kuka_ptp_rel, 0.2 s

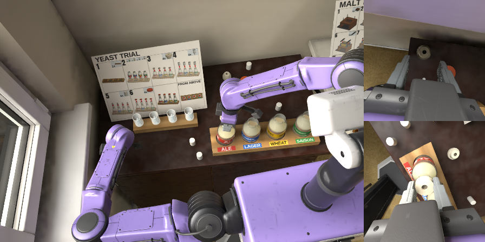R joints 133 -15 48 91 -19 -55 12, 418 107 164, 4 6 -100, 94 -35 2, 35. L joints 129 92 30 106 -100 -92 134, 411 578 71, 7 48 -88, 99 -13 1, 58. Torso joints 746. Base. Camera -92 247 1193, 47 2 -88, -17 -98 -11

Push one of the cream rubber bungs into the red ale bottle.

R: PTP_REL {A1 1.01, A2 0.56, A3 0.48, A4 0.76, A5 0.37, A6 -0.38, A7 0.18}
R: GRIP(25.4)
L: PTP_REL {A1 0.11, A2 0.54, A3 0.20, A4 0.37, A5 -0.20, A6 -0.45, A7 0.06}
